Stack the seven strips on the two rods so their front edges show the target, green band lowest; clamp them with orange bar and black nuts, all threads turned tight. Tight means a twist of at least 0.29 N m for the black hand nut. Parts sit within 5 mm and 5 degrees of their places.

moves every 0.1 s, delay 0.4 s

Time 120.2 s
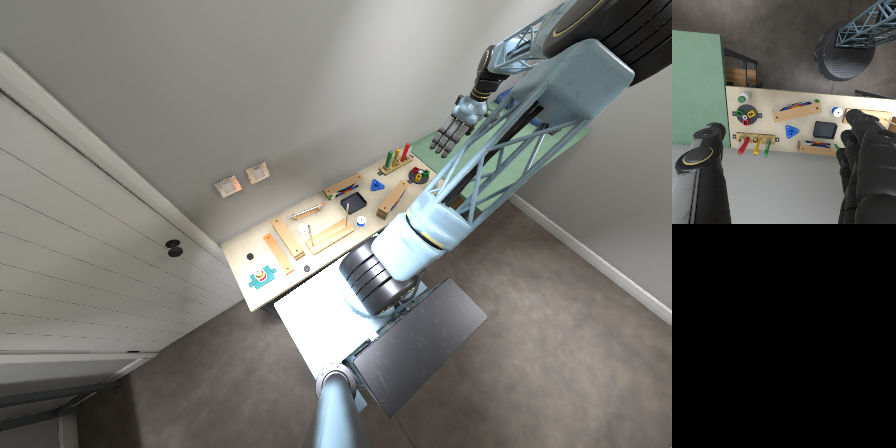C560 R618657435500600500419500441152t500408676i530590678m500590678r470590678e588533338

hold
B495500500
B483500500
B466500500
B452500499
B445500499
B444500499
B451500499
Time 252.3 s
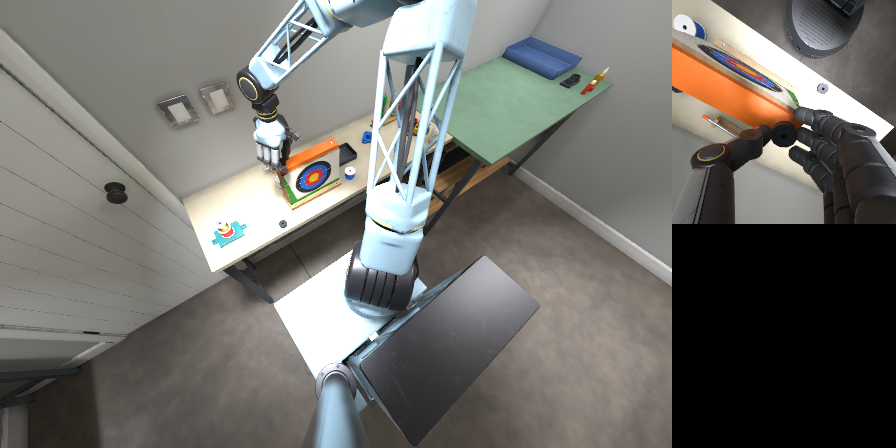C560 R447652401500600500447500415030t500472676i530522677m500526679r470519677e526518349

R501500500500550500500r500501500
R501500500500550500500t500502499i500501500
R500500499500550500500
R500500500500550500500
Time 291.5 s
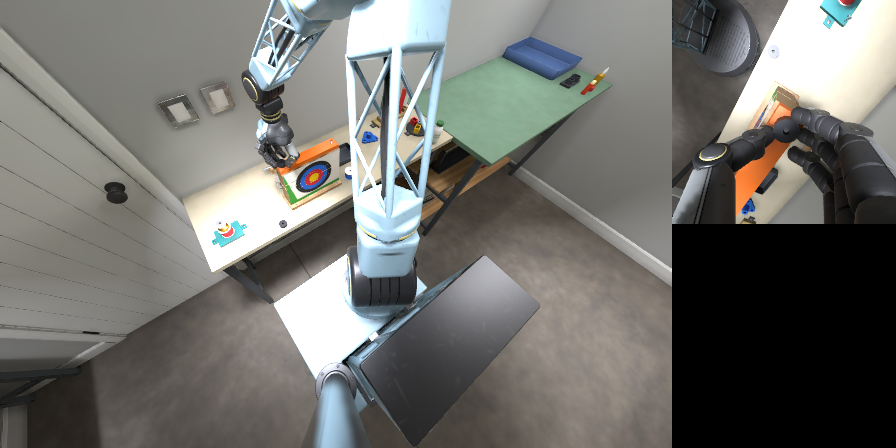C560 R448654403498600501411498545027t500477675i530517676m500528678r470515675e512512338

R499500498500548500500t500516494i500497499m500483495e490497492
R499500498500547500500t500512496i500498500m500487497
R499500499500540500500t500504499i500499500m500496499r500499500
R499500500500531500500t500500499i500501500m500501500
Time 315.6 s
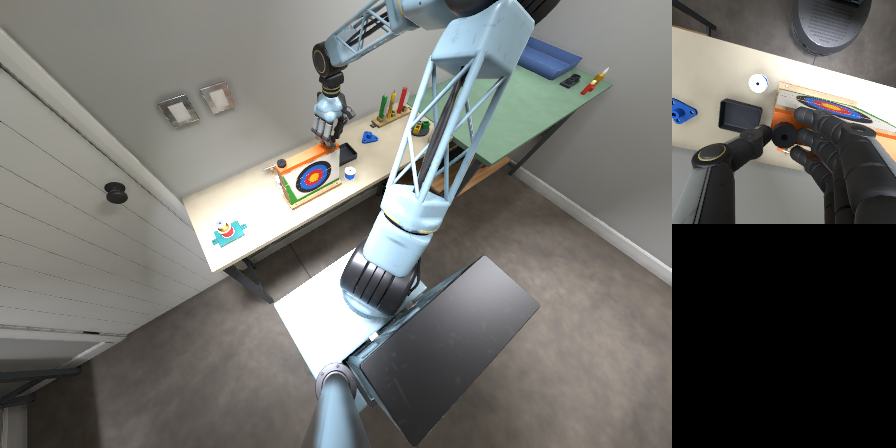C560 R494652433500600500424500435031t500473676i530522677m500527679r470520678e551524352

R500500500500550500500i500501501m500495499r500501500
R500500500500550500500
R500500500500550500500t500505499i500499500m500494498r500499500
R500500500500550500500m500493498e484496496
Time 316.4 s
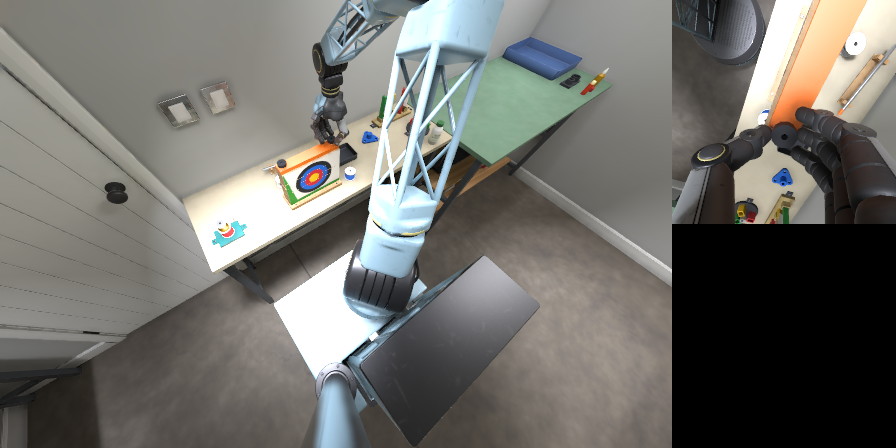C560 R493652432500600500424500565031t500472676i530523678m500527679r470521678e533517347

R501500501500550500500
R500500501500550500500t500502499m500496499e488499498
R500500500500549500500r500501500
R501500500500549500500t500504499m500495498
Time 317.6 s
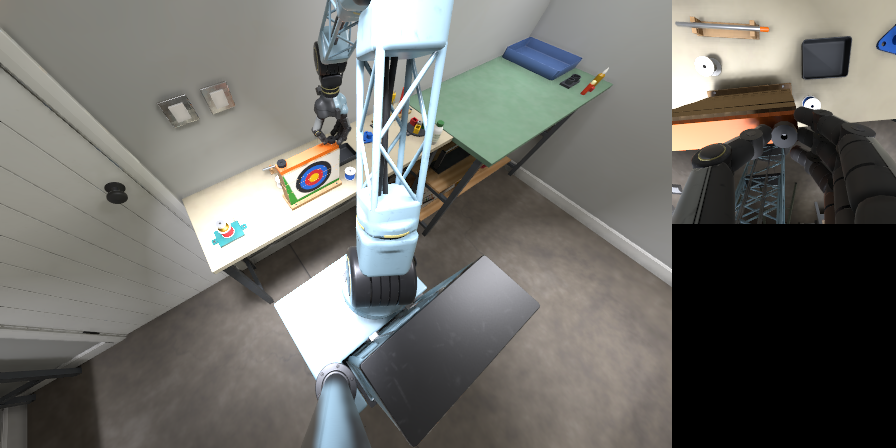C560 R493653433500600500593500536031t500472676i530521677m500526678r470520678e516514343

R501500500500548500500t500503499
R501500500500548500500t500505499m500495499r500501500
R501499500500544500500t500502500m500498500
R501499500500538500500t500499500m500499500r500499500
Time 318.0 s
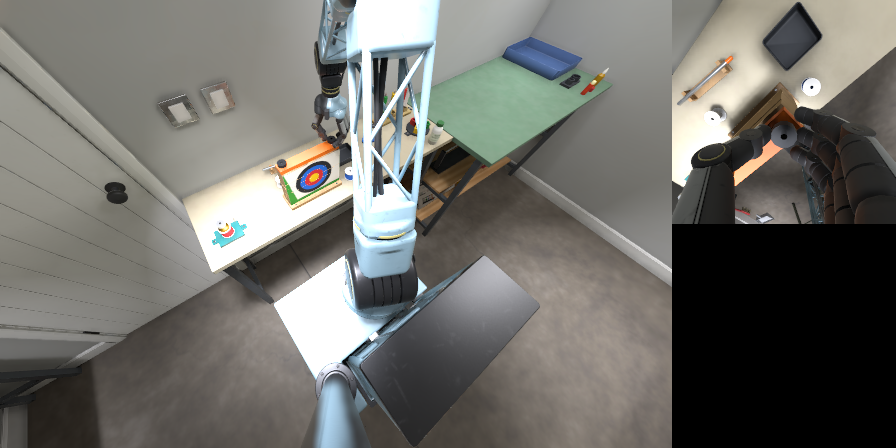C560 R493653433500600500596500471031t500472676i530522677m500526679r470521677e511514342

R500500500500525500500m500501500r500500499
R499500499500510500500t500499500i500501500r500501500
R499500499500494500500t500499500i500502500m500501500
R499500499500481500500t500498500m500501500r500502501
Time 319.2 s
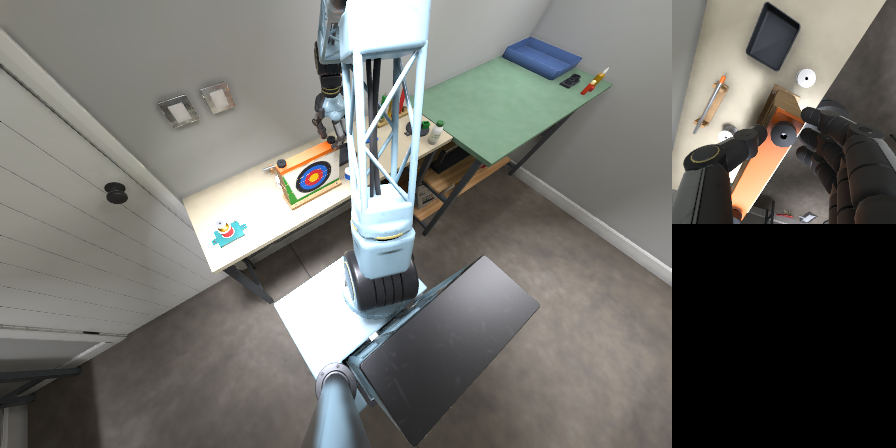C560 R493653433500600500590500456044t500465676i530531678m500533678r470531678e508514342

R501500500500452500500
R500500500500452500500
R500500500500451500500
R500499499500451500500
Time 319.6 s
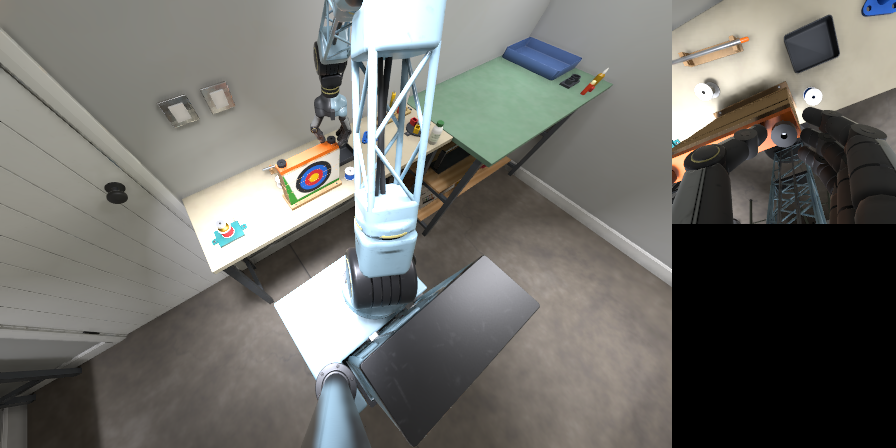C560 R493653433500600500597500522044t500465676i530532678m500533678r470532678e513514343

R501499500500451500500e517502503
R500500500500452500500
R501500500500452500500
R500500500500451500500
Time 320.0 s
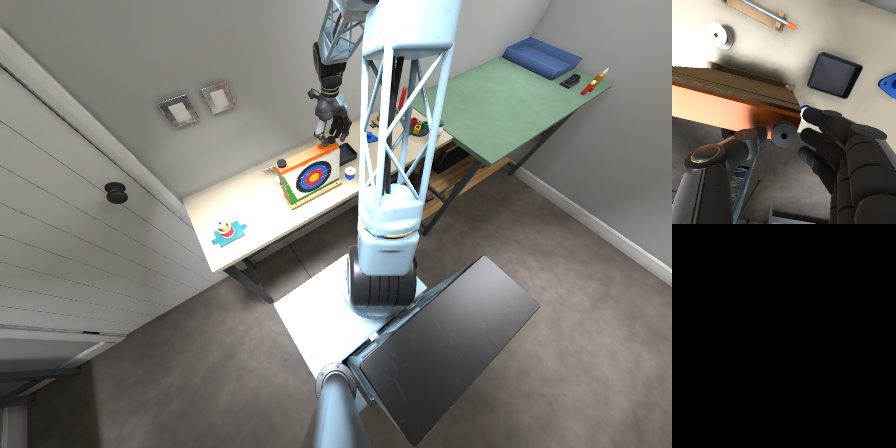C560 R493653433501600500562500579044t500465676i530532678m500533678r470532678e518514344

R500500499500451500500
R500500500500451500500
R501500500500452500500e519504505
R500500500500451500500
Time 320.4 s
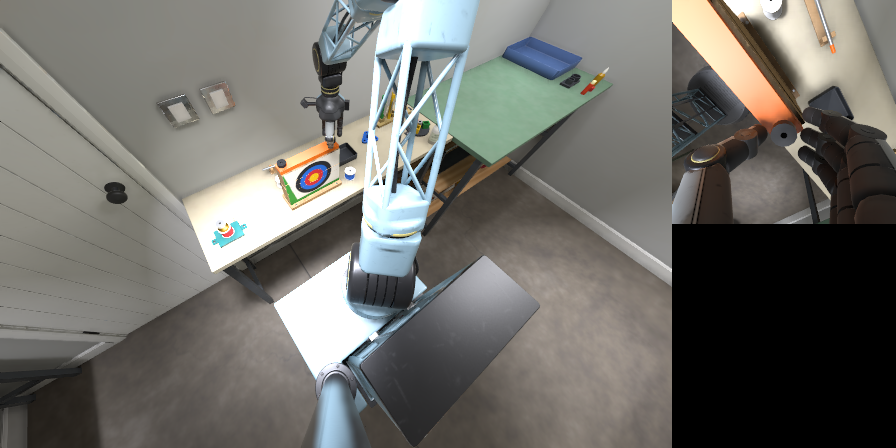C560 R493652433501600500499500600044t500465676i530532678m500533678r470532678e524515345

R500500500499451500500
R500500500499450500500
R500500500500449500500
R500500500500449501500
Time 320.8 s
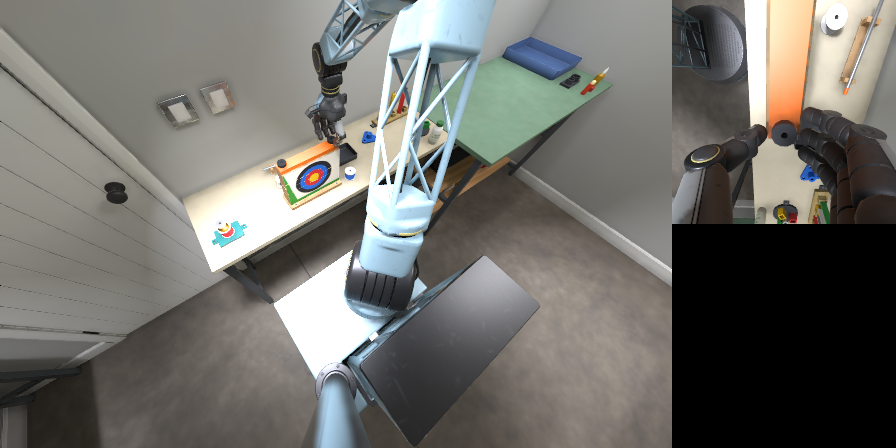C560 R493652433501600500436500577044t500465676i530532678m500533678r470532678e530516346

R500500500500449501500e523508507
R500501500500449500500
R500501501500449500500
R500500500500450500500e524511508
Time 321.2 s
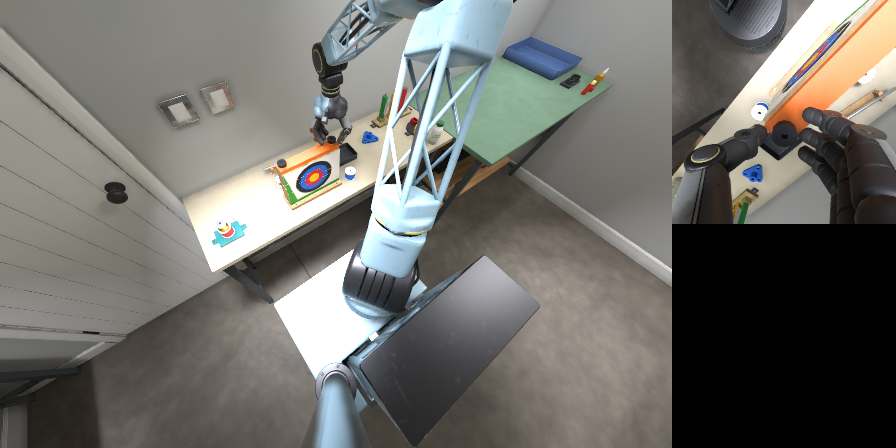C560 R493652433501600500402501517044t500465676i530532678m500533678r470532678e537518348

R500500500500449500500
R500500500500448500500
R499500500500448500500
R499500500500448500500e528517510
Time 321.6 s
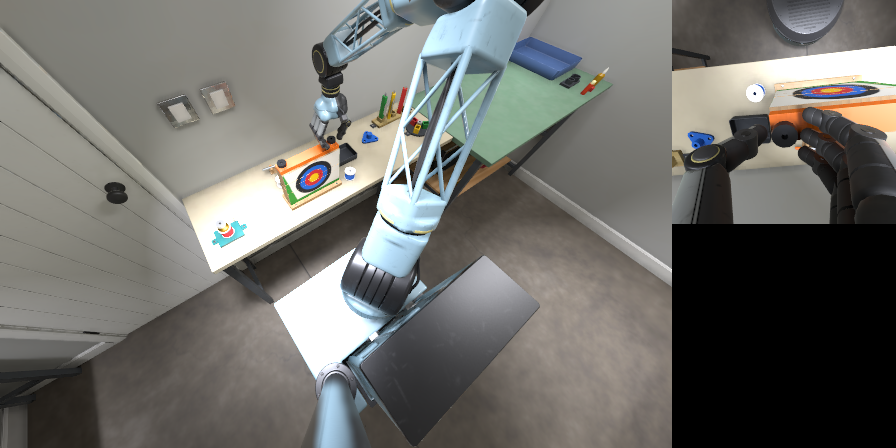C560 R493653433500600500414500449044t500465676i530532678m500533678r470532678e546521351

R500501500500447500500t500501500
R501501500500453501500t500505500i500497500m500496500r500496500
R500501500500463501500i500496500
R499500499500477500500t500505500m500496500r500496500
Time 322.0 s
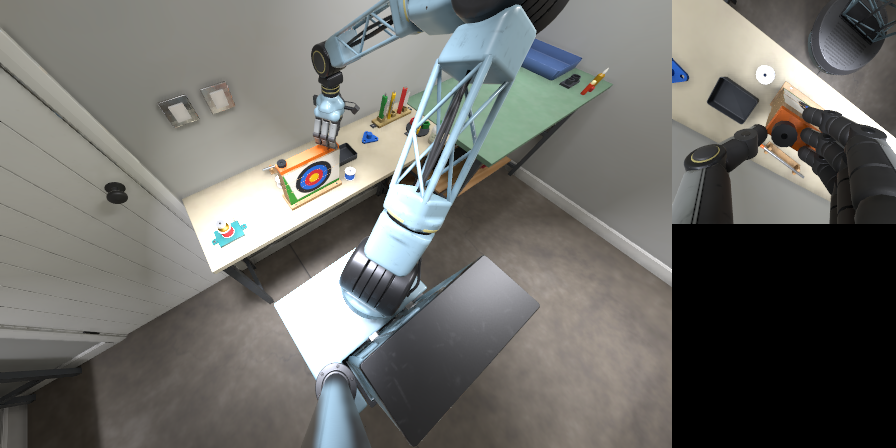C560 R493652433501600500469500405044t500465676i530532678m500533678r470532678e556527355

Rt500505500i500496500m500496500r500496500
Rt500504500i500496500m500496500r500496500
R500500500t500500499m500496500r500496500
Rt500503499i500501500m500499500r500501500
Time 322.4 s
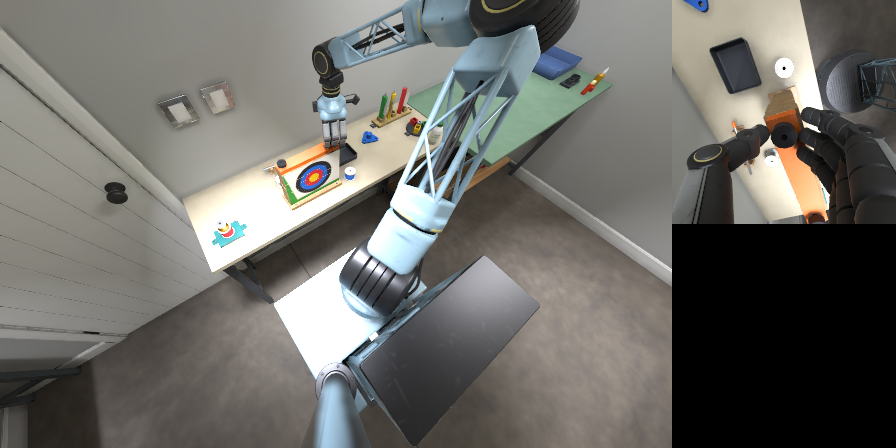C560 R493653433500600500528500404037t500469676i530530678m500530678r470529678e566534358

R500500500500504500500t500513496i500496499m500495499r500496499
R500500500500514500500t500522492i500492497m500490497r500492497
R500500500500527500500t500525490i500489497m500487496r500489496
R500500499500540500500t500521492i500493498r500492498
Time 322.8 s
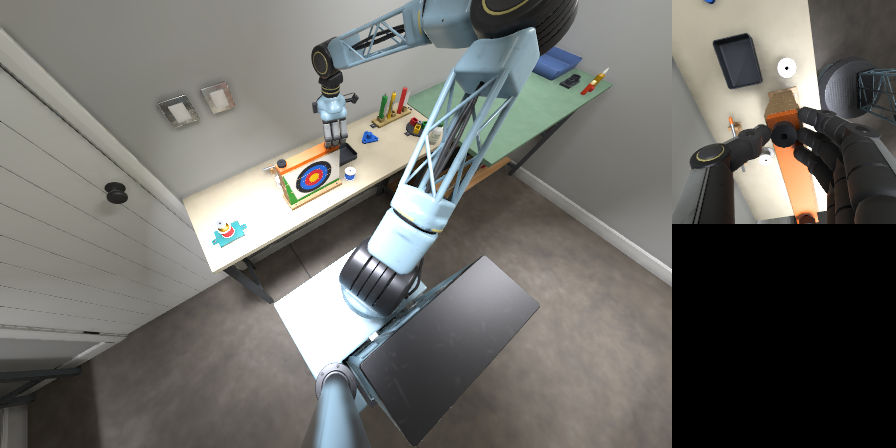C560 R493653433500600500532500405034t500470676i530526678m500527678r470525678e567534359

R500500498500548500500t500518494m500486496e478483489
R500499497500551500500t500515495i500500501m500486496r500500501
R500499497500552500500t500512496i500502501m500489497r500503501
R499499497500552500500t500510497i500503501m500490498r500504501
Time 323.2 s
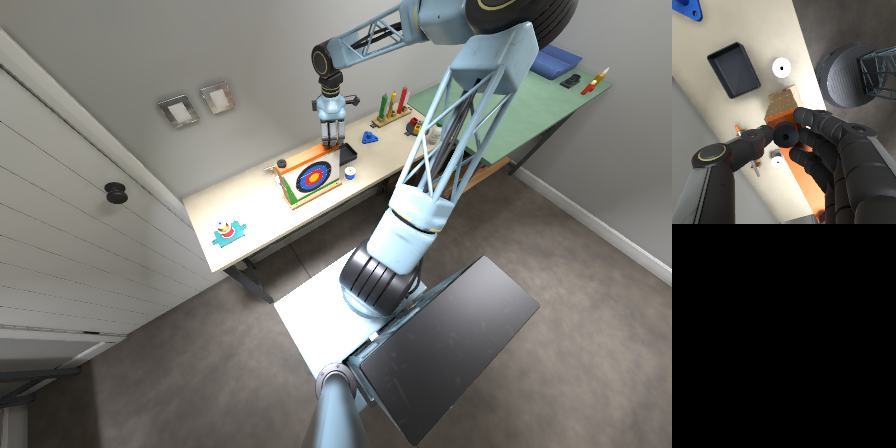C560 R493653433500600500508500400030t500475675i530518675m500529678r470517675e564532358

R499500498500552500500t500508498i500504501m500492498r500504501e475486491
R499500498500552500500t500507498i500504501r500504501
R499500499500552499500t500506498m500491498
R498500499500552499500r500502501e477491493
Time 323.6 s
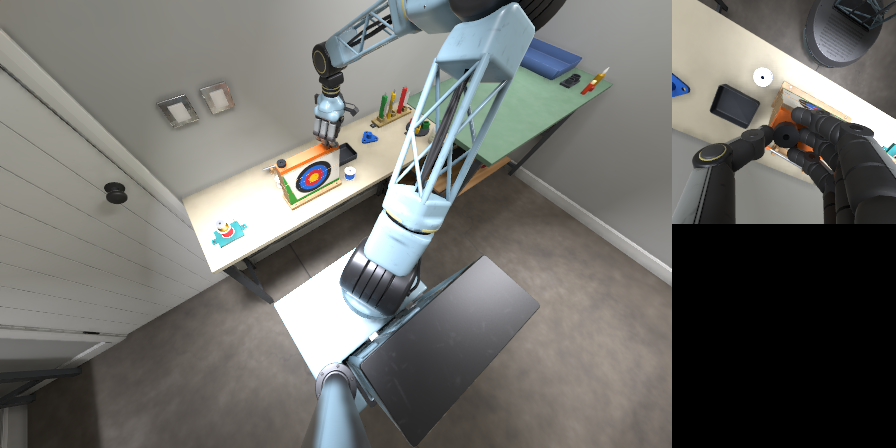C560 R494653433500600500442500418030t500475675i530518676m500529678r470517675e554526354

R498500499500552500500t500507498
R499500500500552500500t500509498
R499500500500552500500t500510497i500499500m500491498r500499500
R499500500500551500500
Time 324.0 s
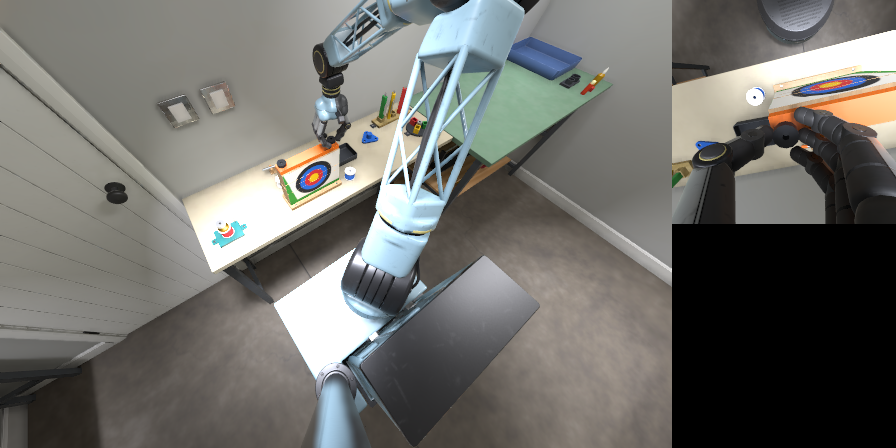C560 R494653433500600500403500476031t500474675i530521676m500529678r470521676e544521351

R499500500500550500500
R499500501500549500500t500509498e485496497
R499500501500549500500t500508498i500501500
R500500501500549500500m500492498
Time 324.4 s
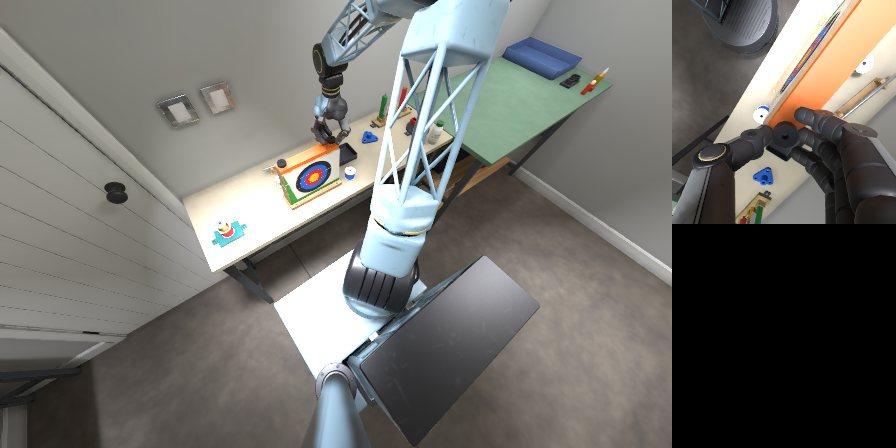C560 R494653432500600500411500546031t500474676i530522677m500528678r470521677e536518348

R500500501500550500500t500507498r500501500
R500500501500550500500t500506498
R500500501500549500500m500493498
R500500501500549499500e487499498
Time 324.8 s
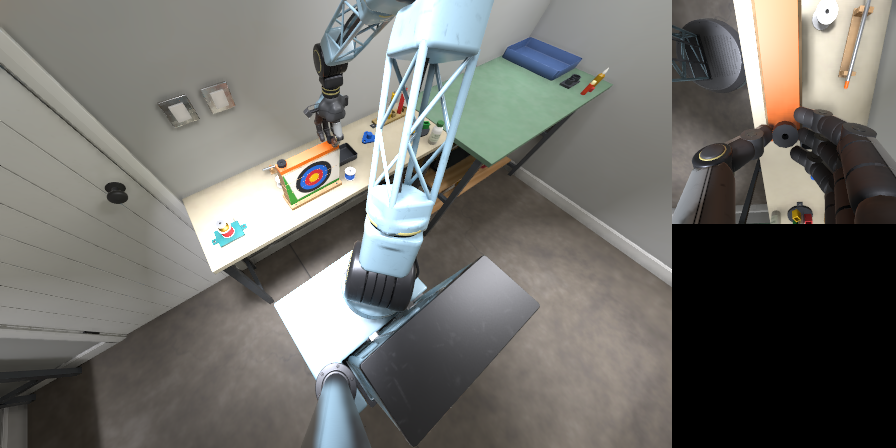C560 R493653432500600500461500592031t500474676i530521677m500528678r470521677e529516347

R501500501500549499500t500507498
R501500501500550500500t500508498m500492498
R501500501500550500500t500509497r500499500
R501500501500549500500
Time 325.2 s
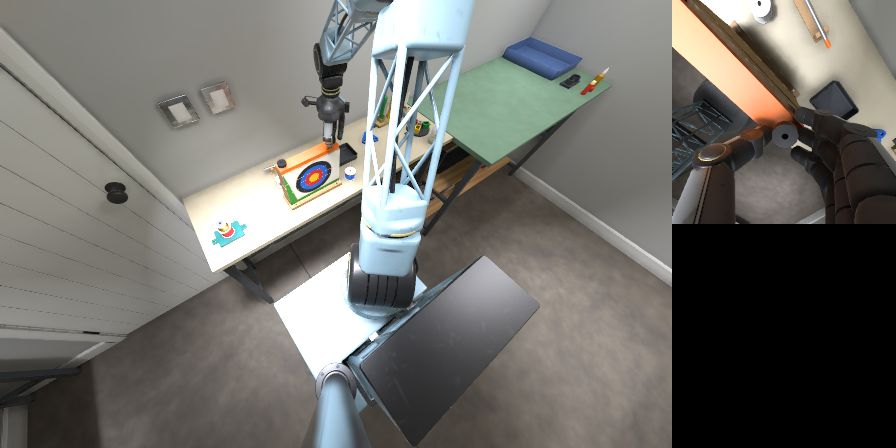C560 R493653432500600500528500596031t500473676i530522677m500528678r470521677e523515345

R501500500500549500500
R501500500500549500500
R501500500500550500500e489500498
R501500500500549500500t500508498
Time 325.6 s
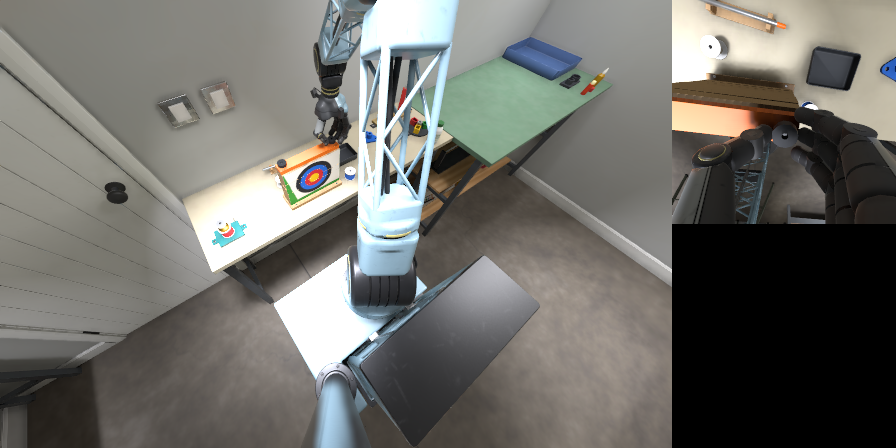C560 R493653433500600500583500556031t500473676i530522677m500527678r470521677e517514344

R502500500500549500500
R502500500500549500500
R501500500500548500500t500505499m500495499
R501500500499541500500t500501500m500499500
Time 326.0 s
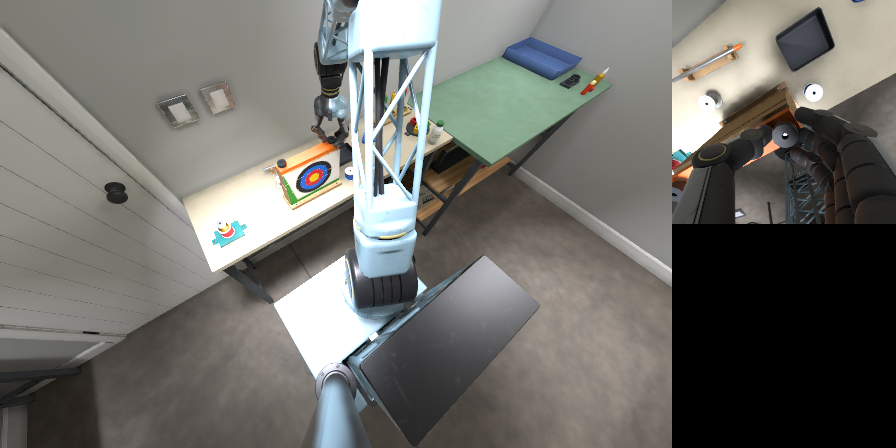C560 R493653433500600500600500491031t500473676i530522677m500528678r470521677e512514343

R501500499499530500500t500500499m500501500
Rt500499500i500501500r500501500
R500500499500499499500i500502500m500501500r500502500
R501500500500484499500t500499500m500502500e507500501
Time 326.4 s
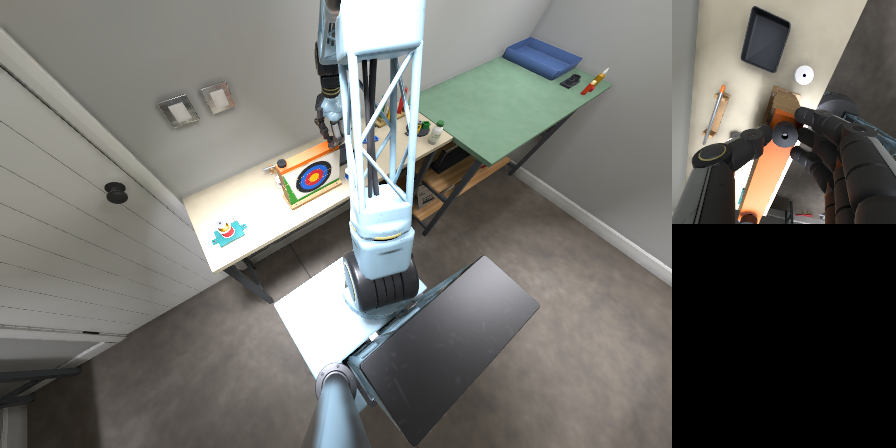C560 R493653433500600500573500431031t500473676i530522677m500528678r470521677e507514341

R500500500500472500500t500497499i500505500m500504500r500505500
R500500500500461500500t500493500i500507501m500506500r500509501
R500499499500454500500t500493499i500507501m500503500
R499500499500451500500t500496500i500505501r500506501
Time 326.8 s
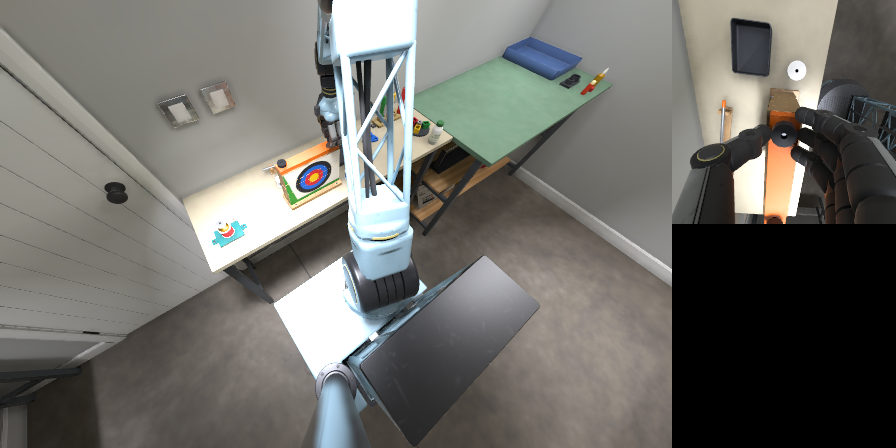C560 R493653433500600500562499421034t500471676i530523677m500529678r470522677e504514341

R500500500500451500500t500499500i500503501m500499500r500503501
R500500500500451501500r500502500
R500500500500451501500t500501500e516500503
R500500499500451500500i500501500r500501500
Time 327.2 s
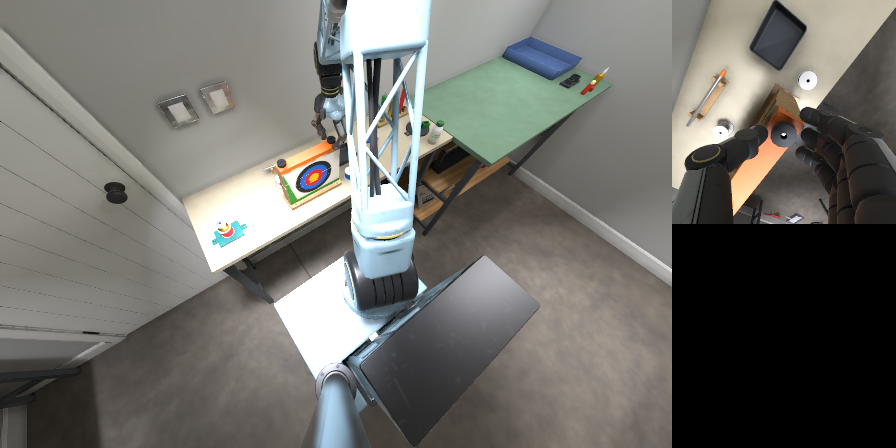C560 R493653433501600500594499465045t500465676i530530677m500533678r470529678e509514342

R501500500500451500500
R500500500500451500500
R499500500500452500500
R500500499500451500500e516501503
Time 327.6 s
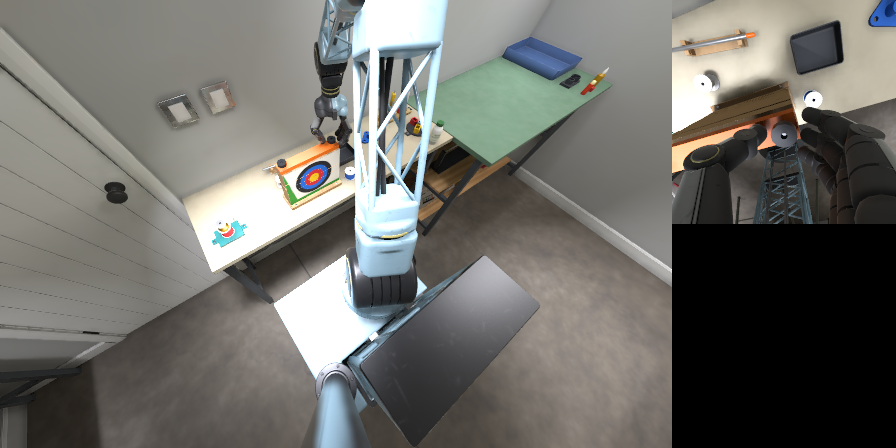C560 R493653433500600500595500532044t500465676i530532678m500533678r470532678e514514343

R500500499500451500500
R501500500500451500500
R500499500500451500500
R500499500500451500500
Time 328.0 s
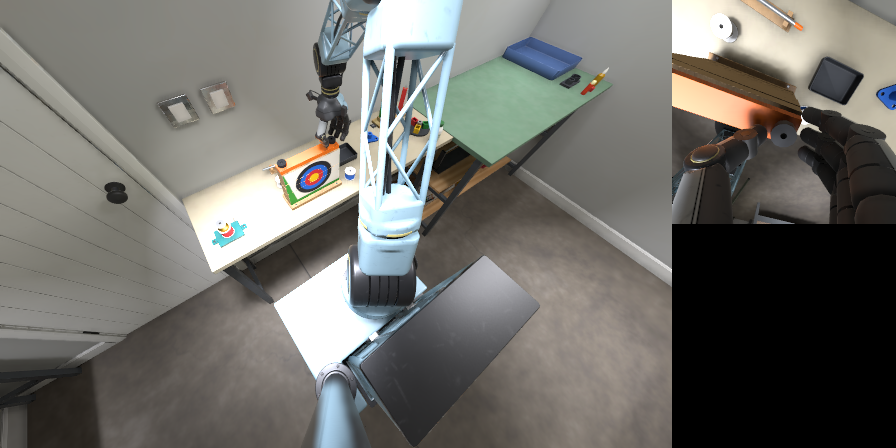C560 R493653433501600500553500584044t500465676i530532678m500533678r470532678e519514344

R501500500500451500500
R501501500500451500500e519504505
R500501500499451500500
R500500500500450500500
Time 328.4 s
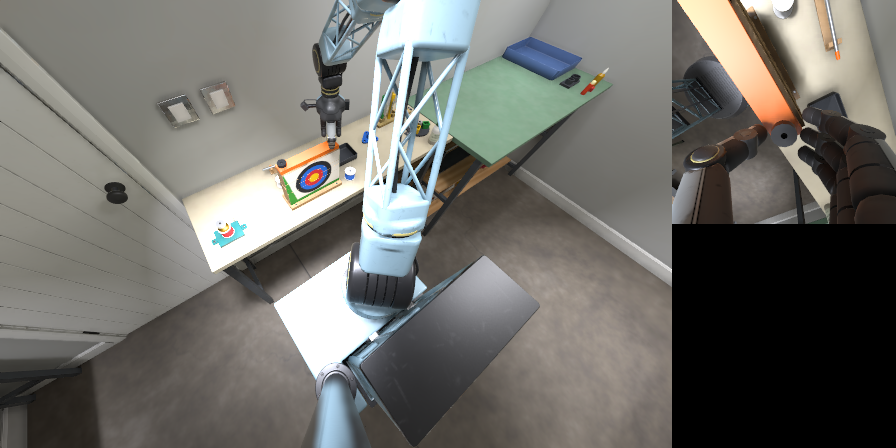C560 R493653433501600500488500599044t500465676i530532678m500533678r470532678e525515345

R500499500500449500500
R500500500500449500500
R500500500500449500500e522508507
R500500501500449500500
